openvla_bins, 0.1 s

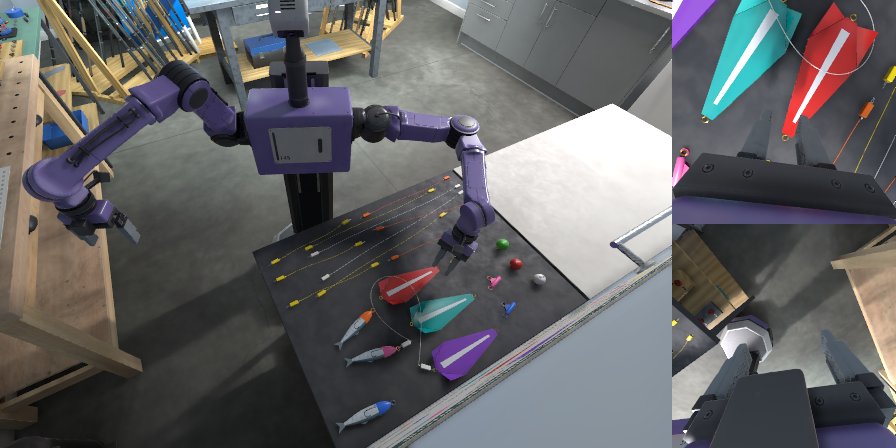R -561 36 789, -1 59 81, -100 4 -4, 94. L 334 134 981, -26 77 58, -73 -55 40, 34. Base. Camera 934, 1 -59 -81

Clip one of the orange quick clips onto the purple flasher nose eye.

128 128 128 128 128 128 255 115 119 131 123 131 140 92 128 128 128
